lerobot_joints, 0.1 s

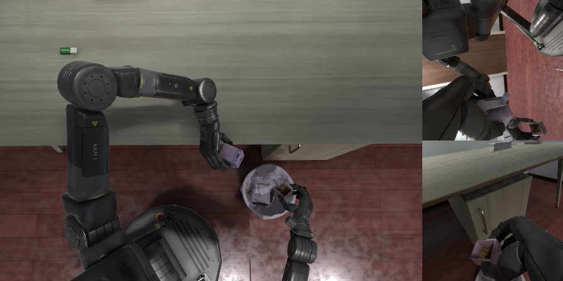R joints 45 23 -48 87 -134 44 -131, 574 6 681, -6 65 -75, 100 10 0, 40, tips 14 20 124, 21 74 126, 5 75 125, -13 69 121, -27 70 109. L joints -35 134 11 101 12 65 -11, 443 213 862, 40 -68 -62, 86 51 0, 40, tips 15 -18 124, 21 -73 125, 4 -74 125, -13 -73 121, -28 -85 109. Torso joints 174. Camera 328 126 1782, 11 16 -98, 84 -54 0
{"right_j1.pos": 45.3, "right_j2.pos": 22.9, "right_j3.pos": -48.0, "right_j4.pos": 87.3, "right_j5.pos": -134.5, "right_j6.pos": 43.7, "right_j7.pos": -131.4, "right_grip.pos": 42, "right_thumb_x.pos": 14.4, "right_thumb_y.pos": 19.8, "right_thumb_z.pos": 124.1, "right_index_x.pos": 20.8, "right_index_y.pos": 74.4, "right_index_z.pos": 125.6, "right_middle_x.pos": 4.5, "right_middle_y.pos": 75.2, "right_middle_z.pos": 125.5, "right_ring_x.pos": -12.7, "right_ring_y.pos": 68.6, "right_ring_z.pos": 121.3, "right_little_x.pos": -27.4, "right_little_y.pos": 70.2, "right_little_z.pos": 109.1, "left_j1.pos": -34.9, "left_j2.pos": 133.7, "left_j3.pos": 11.5, "left_j4.pos": 100.7, "left_j5.pos": 11.7, "left_j6.pos": 65.0, "left_j7.pos": -11.0, "left_grip.pos": 42, "left_thumb_x.pos": 15.0, "left_thumb_y.pos": -18.4, "left_thumb_z.pos": 124.3, "left_index_x.pos": 21.1, "left_index_y.pos": -73.3, "left_index_z.pos": 125.1, "left_middle_x.pos": 4.4, "left_middle_y.pos": -73.5, "left_middle_z.pos": 125.3, "left_ring_x.pos": -12.5, "left_ring_y.pos": -73.3, "left_ring_z.pos": 121.4, "left_little_x.pos": -27.5, "left_little_y.pos": -84.7, "left_little_z.pos": 109.4, "t1.pos": 173.5}

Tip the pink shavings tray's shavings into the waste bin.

{"right_j1.pos": 45.1, "right_j2.pos": 22.8, "right_j3.pos": -47.9, "right_j4.pos": 87.4, "right_j5.pos": -135.1, "right_j6.pos": 43.6, "right_j7.pos": -130.9, "right_grip.pos": 27, "right_thumb_x.pos": 16.5, "right_thumb_y.pos": 50.8, "right_thumb_z.pos": 114.4, "right_index_x.pos": 20.3, "right_index_y.pos": 54.6, "right_index_z.pos": 121.3, "right_middle_x.pos": 4.2, "right_middle_y.pos": 63.3, "right_middle_z.pos": 122.5, "right_ring_x.pos": -12.6, "right_ring_y.pos": 68.2, "right_ring_z.pos": 121.2, "right_little_x.pos": -27.3, "right_little_y.pos": 70.0, "right_little_z.pos": 109.1, "left_j1.pos": -34.9, "left_j2.pos": 133.7, "left_j3.pos": 11.5, "left_j4.pos": 100.7, "left_j5.pos": 11.7, "left_j6.pos": 65.0, "left_j7.pos": -11.0, "left_grip.pos": 26, "left_thumb_x.pos": 16.6, "left_thumb_y.pos": -51.3, "left_thumb_z.pos": 114.3, "left_index_x.pos": 20.6, "left_index_y.pos": -55.0, "left_index_z.pos": 120.4, "left_middle_x.pos": 4.6, "left_middle_y.pos": -64.5, "left_middle_z.pos": 123.1, "left_ring_x.pos": -12.4, "left_ring_y.pos": -67.7, "left_ring_z.pos": 120.8, "left_little_x.pos": -27.5, "left_little_y.pos": -84.8, "left_little_z.pos": 109.4, "t1.pos": 173.6}
